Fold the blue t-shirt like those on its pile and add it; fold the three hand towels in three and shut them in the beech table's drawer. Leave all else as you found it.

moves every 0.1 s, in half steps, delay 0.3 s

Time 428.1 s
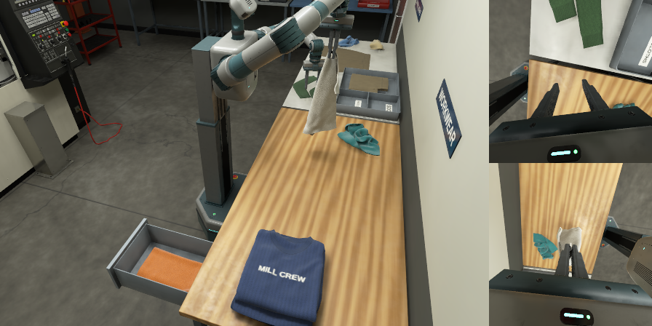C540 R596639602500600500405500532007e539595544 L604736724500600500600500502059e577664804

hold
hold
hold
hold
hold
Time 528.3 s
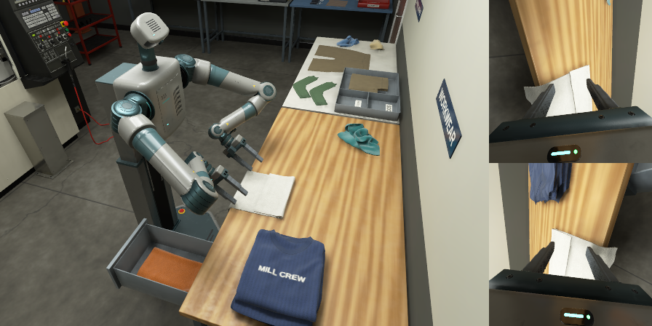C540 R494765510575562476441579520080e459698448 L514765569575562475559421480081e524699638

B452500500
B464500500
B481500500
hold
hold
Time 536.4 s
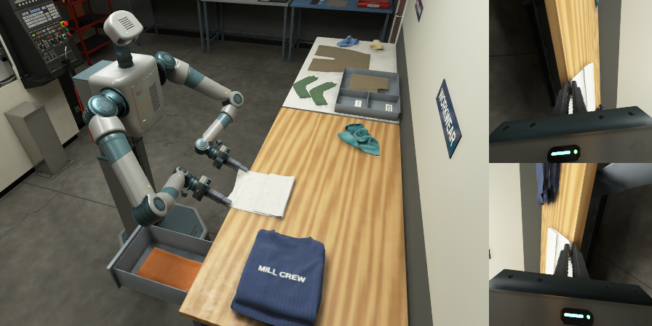C540 R481778514587541471461591513009e410722455 L501778572586541471539409487008e481722661

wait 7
R500496500499500503500 L500496500
R502494499499500504500 L502494499502498499500
R506488498500500506500 L506488498503498503500
R509484497503500508500e514476491 L509482497504500505500
R515476495503500509500 L515474495503500509500
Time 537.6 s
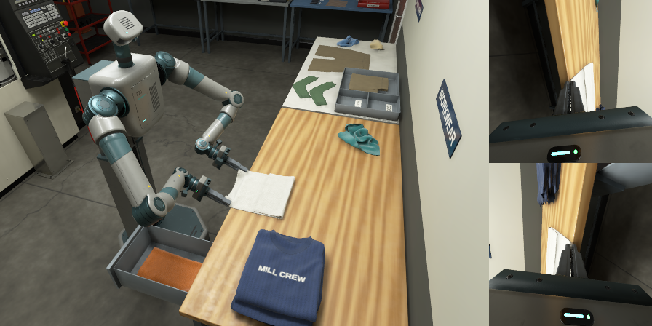C540 R481778514587541471461591513004e411722455 L501778572586541471539409487004e481722661

R521470493505500513500 L519470494505500513500
R525466492505500515500 L523466492506500517500
R527462491506500517500 L527464491506500517500
R529464492506500519500 L528464490506500519500
R530464490507500521500 L530464490506500519500
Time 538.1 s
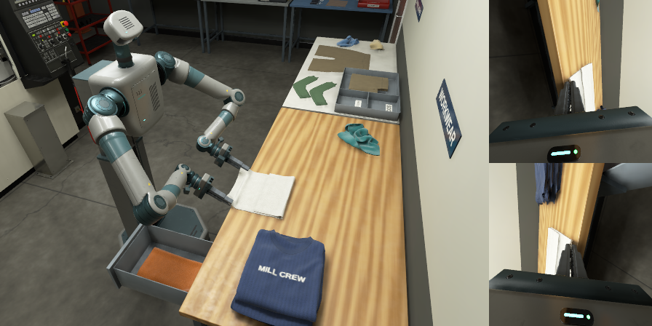C540 R484775513584546472456589514004e413718453 L503775572585546472543411485004e484719661

R530464490507500521500 L530464490507500521500
R530464490507500521500 L530464490505500521500e532442500
R531464492508500523500e527442487 L533464491508500523500
R535462490508500523500e530436488 L533464491508500523500
R535462490508500523500 L535462490508500525500
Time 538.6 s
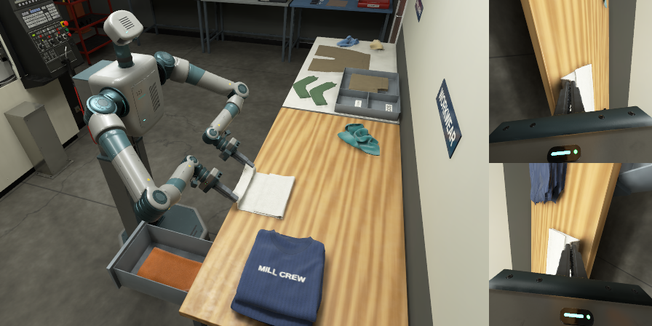C540 R490768511577559474444581518004e417708449 L509768569578558475555418481003e489709662

R534462488508500525500 L534462488508500525500
R534462488508500525500 L536462488506500525500
R536464488508500525500 L536464488508500525500
R537468490508500525500 L536468488508500525500
R537474490508500525500 L536474488508500525500
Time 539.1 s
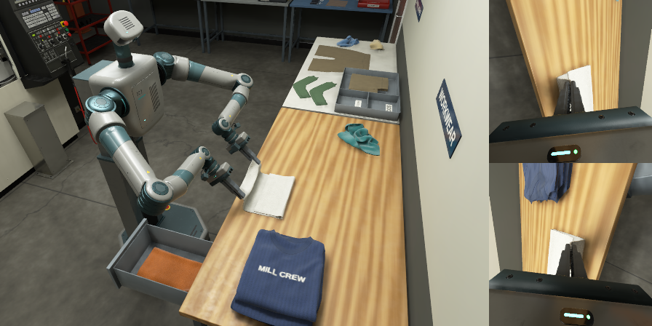C540 R498760509565573478431568523004e423693446 L518760567565573479569431477003e496694661

R537480490508500525500 L537482490508500525500
R537488490508500525500 L537488490506500525500
R537498490509500527500 L537496490507500527500
R536504488509500527500 L536504488507500527500
R539512489511500526500 L539512489509500527500
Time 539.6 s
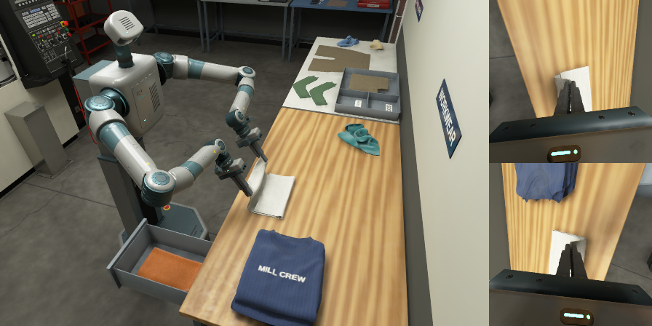C540 R506755506552584482421555526004e427685446 L525755565553583483579445473003e499686659

R539518489511500526500 L538520487509500527500
R539524489511500526500 L539524489509500527500
R537528490509500527500 L536528488509500527500
R534530488508500525500 L537530490508500525500
R535530490508500525500 L535530490508500523500
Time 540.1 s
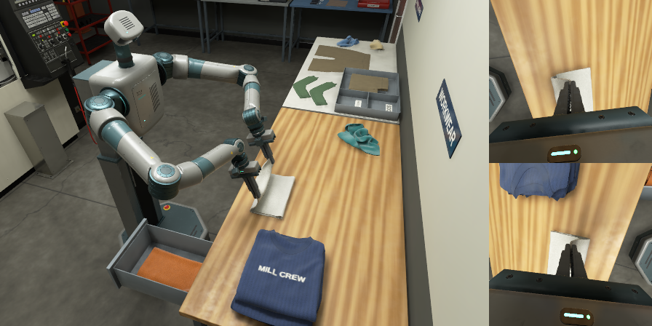C540 R514757504535593488412537529004e433681450 L533756562535593489588463470003e501682654

R533530491508500523500 L533530491508500523500
R533530491508500523500 L531530492508500523500
R530530490507500521500 L530530490508500523500
R528530490507500521500 L529532492507500521500
R527530491505500520500 L527530491506500519500
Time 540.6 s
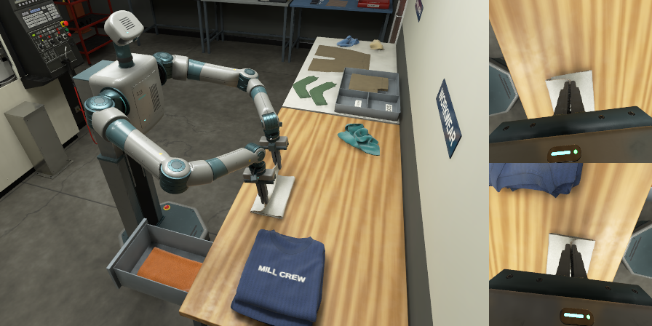C540 R523764501514599496406515531004e442683461 L542764559515599495594484468003e502683640

R523530494504500518500 L523530494505500515500
R518526496503500514500 L519524494505500513500
R514520497503500509500 L514520497505500509500
R508514497502500506500 L508514497504500507500
R503508497501500504500 L504508499
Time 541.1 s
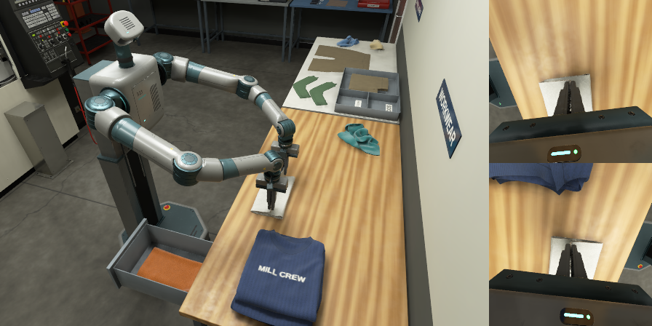C540 R529770499500600500405500531004e449685473 L548770558501600500595499468003e501686628

L500504500501500502500
L498500501
hold
hold
hold
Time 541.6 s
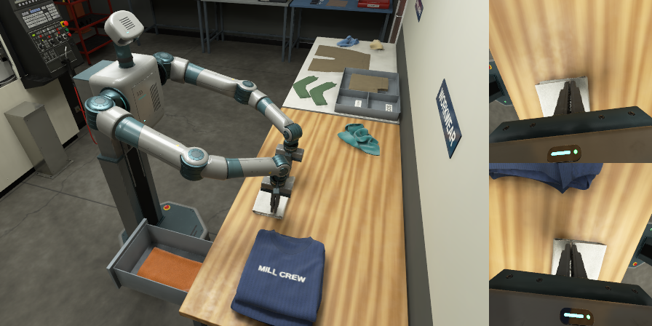C540 R531774499495600502405495531004e452687480 L550774557496600502595505468003e499687619

R497498499503500501500 L499498503498500501500
R497498499506502500500 L499498503495500504500
R497498499508502499500 L499498504493498504500
R497496499508500499500 L499496503492498507500
R497496499510500499500 L499496503492500507500
R495496498511500501500 L499496503492500507500
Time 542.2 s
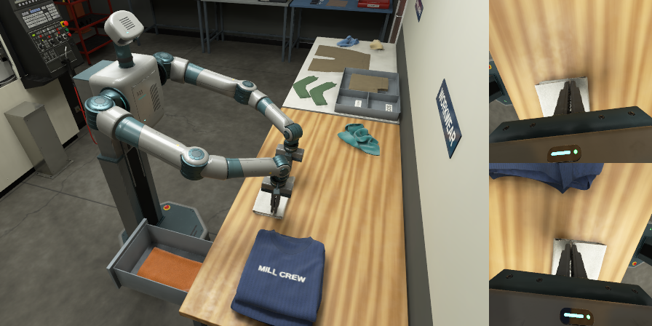C540 R531774498494600503405494531004e452687481 L551774557495600501595505468003e499688620

R495498498511500501500 L498498505493500504500
R495498498 L499498503493500504500
R496498499504500501500 L499496503
hold
L497496503
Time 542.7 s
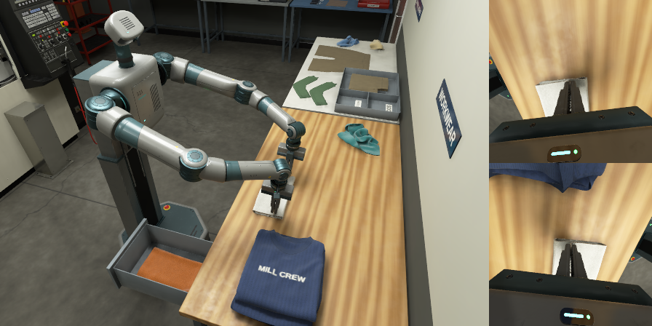C540 R531774498495599510405492531004e451688479 L551774557490599495594508468003e499689621

hold
hold
hold
L496498501
hold
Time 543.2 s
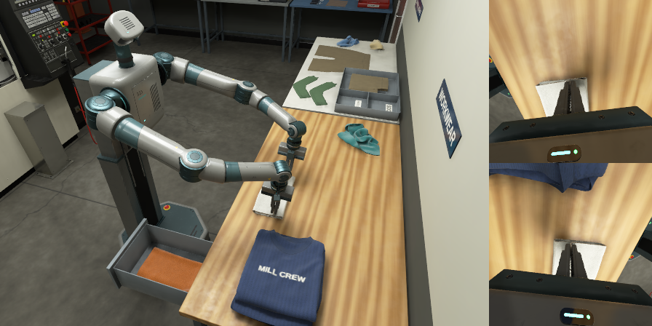C540 R531774498495599512405491531004e451688479 L551774558489599493594508468003e499689622

R496496499
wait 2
R496496499504500499500 L496496501498500501500
R496496499506500498500 L496496501496500501500
R496496499508500497500 L497496503493500504500
R496496501511500496500 L496496501489500506500
R496496501514500497500 L497496503487500506500
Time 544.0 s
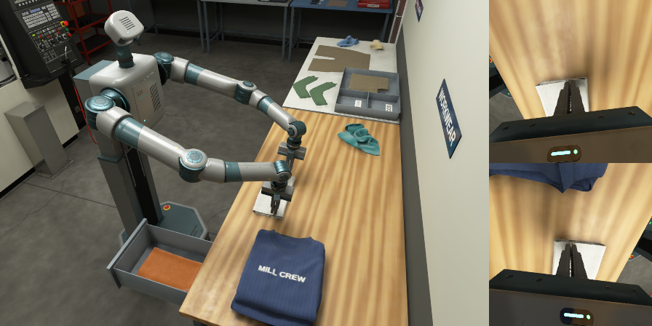C540 R531774497495599513405491531004e451688479 L551774558489599493594508468003e499689622

R496496499516500497500 L497498503487500506500
R496496499514500497500 L497498503487500506500
R496496499513500495500 L496496501487500506500
R496496499511500496500 L496496501489500504500
R496498499509500497500 L496496501491500503500
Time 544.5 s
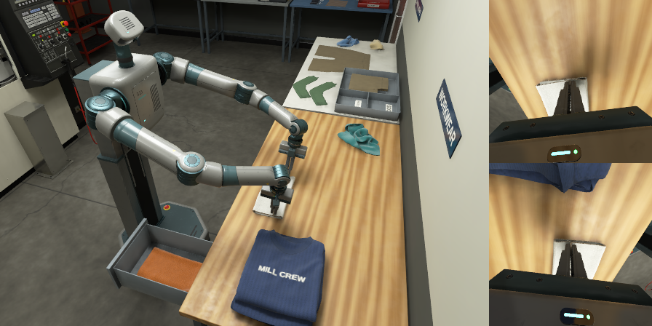C540 R531773497497598521405490530004e449690476 L551774558485598485594510467003e499690624

hold
hold
R496496501
hold
hold
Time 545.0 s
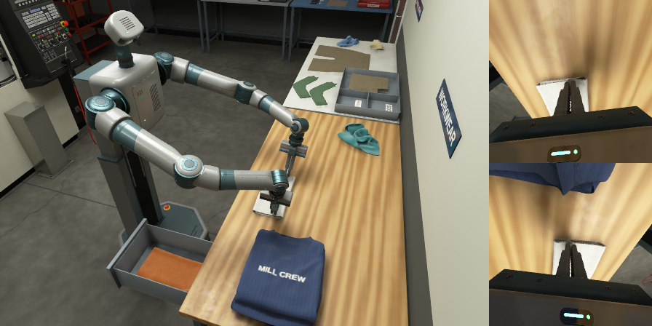C540 R531773497499596528405490529004e447691474 L551773558482596479594510466003e499692627

hold
hold
L494496502
hold
hold
hold
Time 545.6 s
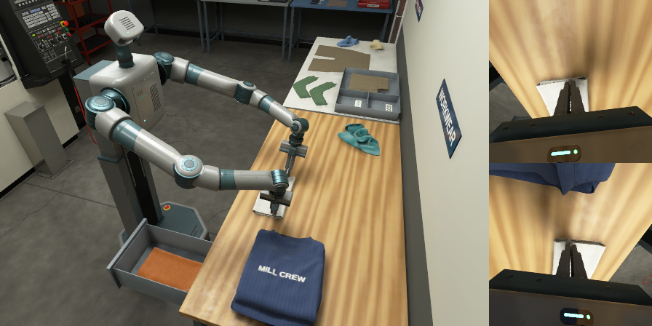C540 R531773497499596528405490529004e447691474 L551773558482596478594510466003e499692627

hold
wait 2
R496498501500500500510 L498496501500500500510
R498498501500500500506 L498496501500500500507
R500498500 L502496499499500498500
R502498499497500499509 L502498499499500498508
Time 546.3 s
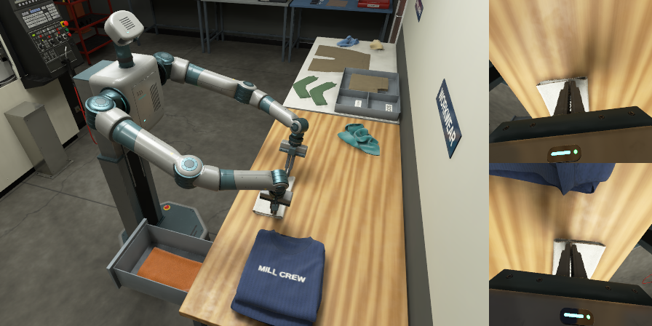C540 R531773497499596528405490529006e447691474 L551773558482596479594510466011e499692627

R504498499 L506500498499500496500
R506500498497500497511 L508500497501500496509
R508500497 L509498497
R509498497499502496508 L509498497501498496508
R511498496496502495500e510490516 L511496496500498494500
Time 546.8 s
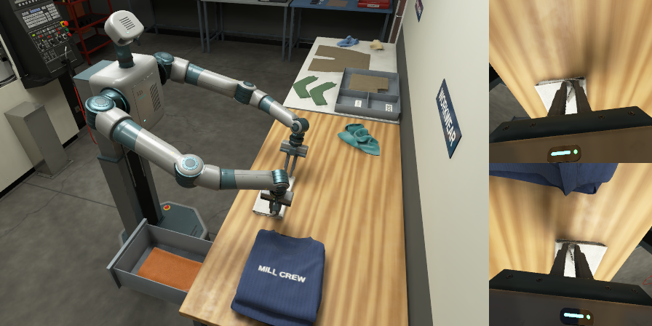C540 R532773497499596527405491529028e448691475 L552774557483596478594509466028e499692626

R513496495495502491508 L513498495499498490507e501492491
R515496495493502492500 L516496497499498490500
R515496495493502492508 L516496497500498487508
R513496495493502492500 L513494495501498489500
R511496496492502490500 L511496496501498489500
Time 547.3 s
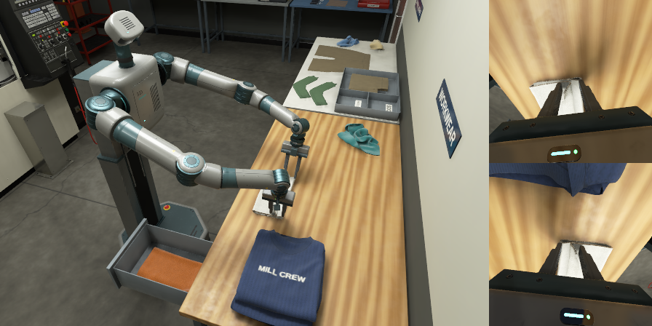C540 R535774496503597525405495530044e449690475 L555774556487597478594505467043e499691625

R507492496493502492500 L508494497501498489500
R502492499492502494500 L502492499503498490500
R501488502490502497500 L498488501506498492500
R497484503491502499497 L496484499506498494497
R498480505492502501500 L495480498507500496500
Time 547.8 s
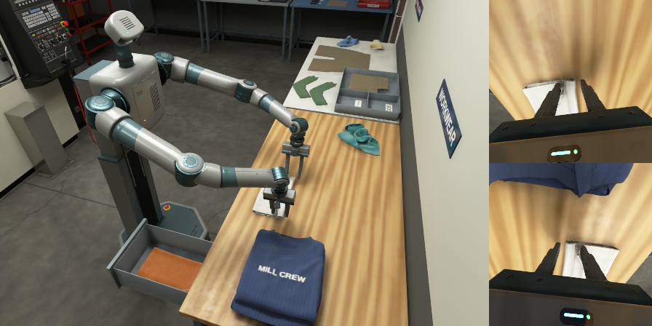C540 R538773494509598520405502532052e448689474 L559773555495598478595498468051e500690626

R494478506492500501500 L492476496509500495497
R494478508492500501500 L490476495
R492478507492500501500 L488480496508500497500
R494482506 L491484499
R494486506496500501497 L493488498
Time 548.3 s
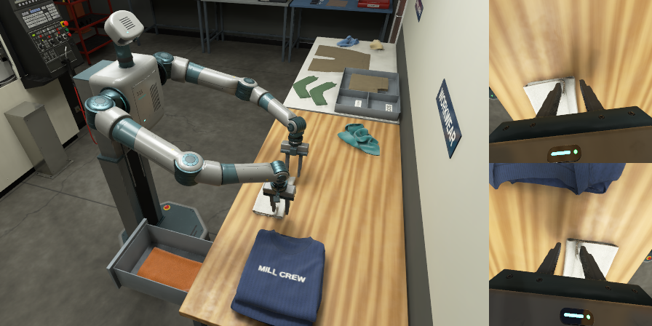C540 R538770495510599514406505532049e448687473 L558770555500599483595495469047e500687627

hold
R497496503500500500497
L496496501
hold
R496498499
